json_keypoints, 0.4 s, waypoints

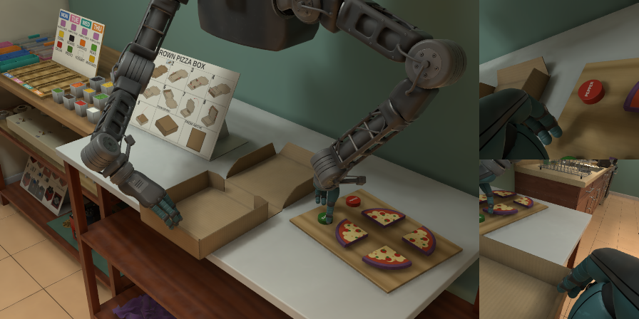R 398 73 956, -40 -3 -92, -8 100 0, 87, tips 15 -4 125, 21 97 127, 4 98 125, -12 99 121. L 30 322 902, -1 0 -100, 78 63 0, 69, tips 15 -5 124, 21 -89 125, 4 -89 125, -12 -89 121. Base. Camera 1133 1084 1793, -62 -62 -49, -71 71 0
{"right": {"points": [445.7, 76.7, 1065.7, 402.1, 19.9, 955.5, 393.4, 126.6, 955.9], "thumb": [15.2, -4.4, 124.7], "index": [20.8, 96.9, 126.8], "middle": [4.2, 98.4, 125.2], "ring": [-12.5, 98.8, 121.4]}, "left": {"points": [30.4, 321.9, 1021.6, 64.1, 350.1, 901.4, -5.1, 294.0, 901.8], "thumb": [15.1, -4.6, 124.4], "index": [20.7, -88.7, 125.1], "middle": [3.9, -88.6, 124.9], "ring": [-12.4, -89.2, 121.3]}, "base": [0.0, 0.0, 0.000]}

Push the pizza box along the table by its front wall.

{"right": {"points": [460.6, 75.0, 1024.2, 406.5, 22.2, 916.8, 412.8, 129.0, 914.4], "thumb": [15.4, -4.3, 123.9], "index": [20.6, 100.8, 125.1], "middle": [4.2, 98.9, 125.3], "ring": [-12.5, 98.6, 121.5]}, "left": {"points": [30.6, 321.8, 1021.9, 64.1, 350.3, 901.7, -5.1, 293.9, 902.2], "thumb": [15.1, -4.5, 124.4], "index": [20.6, -88.9, 125.1], "middle": [3.9, -88.8, 124.9], "ring": [-12.4, -89.4, 121.3]}, "base": [0.8, -0.1, 0.000]}
